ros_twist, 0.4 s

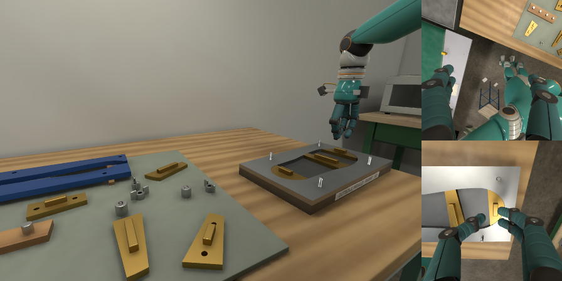R 301 -736 929, 0 -1 -100, -19 -98 1, 20, tips 0 -19 145, 12 18 146, -12 18 146. L 327 330 1317, 0 0 -100, 0 -100 0, 126, tips 0 75 145, 12 -74 147, -12 -74 147. Base. Head -46 16. Camera 173 -67 1070, 67 -69 -28, -72 -70 0

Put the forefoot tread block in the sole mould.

right_twist: {linear: {x: 0.119, y: 0.175, z: 0.015}, angular: {x: 0.00, y: 0.01, z: 0.79}}
right_gripper: {position: 0.021}
right_thumb: {thumb_x: 0.000, thumb_y: 0.000, thumb_z: 0.000}
right_index: {index_x: 0.000, index_y: 0.000, index_z: 0.000}
right_middle: {middle_x: 0.000, middle_y: 0.000, middle_z: 0.000}
left_twist: {linear: {x: 0.000, y: 0.000, z: 0.000}, angular: {x: 0.00, y: 0.00, z: 0.00}}
left_gripper: {position: 0.126}
left_thumb: {thumb_x: 0.000, thumb_y: 0.000, thumb_z: 0.000}
left_index: {index_x: 0.000, index_y: 0.000, index_z: 0.000}
left_middle: {middle_x: 0.000, middle_y: 0.000, middle_z: 0.000}
cmd_vel: {linear: {x: 0.000, y: 0.000}, angular: {z: 0.000}}
head: {pan: 0.00, tilt: 0.00}
